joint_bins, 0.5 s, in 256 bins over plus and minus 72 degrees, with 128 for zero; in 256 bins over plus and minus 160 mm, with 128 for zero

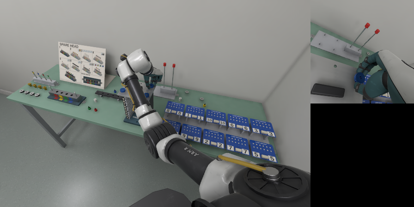R joints 47 -2 72 -33 -97 52, 607 -304 243, 1 1 -100, 49 -87 -1, 21, tips 16 28 124, 25 64 125, 7 64 125, -10 41 57, -22 41 51. Torso joints 413. Base. Head -28 45. Camera 69 -41 713, 62 -33 -71, -47 -88 0

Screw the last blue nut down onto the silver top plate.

142 126 98 119 115 173 15 128 128 128 128 128 128 128 128 128 128 129 127 128 128 128 128 128 128 128 128 128
